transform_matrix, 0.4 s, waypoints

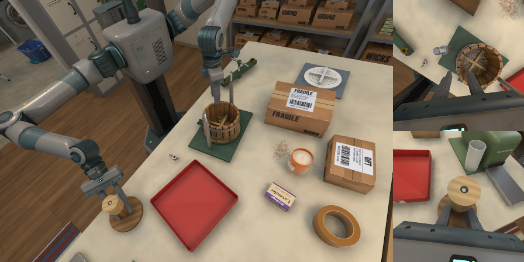R 627 -565 34, 62 -16 -77, -25 -97 0, 35. L 571 1 148, 0 0 -100, 84 -54 0, 42. Base. Camera 1027 -435 731, -52 34 -78, 68 71 -14
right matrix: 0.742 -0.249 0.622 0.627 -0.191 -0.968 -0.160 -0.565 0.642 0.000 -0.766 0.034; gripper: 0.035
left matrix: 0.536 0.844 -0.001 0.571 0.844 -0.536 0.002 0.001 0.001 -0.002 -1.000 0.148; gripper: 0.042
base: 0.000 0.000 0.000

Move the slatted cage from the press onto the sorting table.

right matrix: 0.745 -0.249 0.619 0.627 -0.191 -0.968 -0.160 -0.565 0.639 0.001 -0.769 0.033; gripper: 0.000
left matrix: 0.529 0.848 0.000 0.571 0.848 -0.529 -0.003 0.000 -0.003 0.001 -1.000 0.083
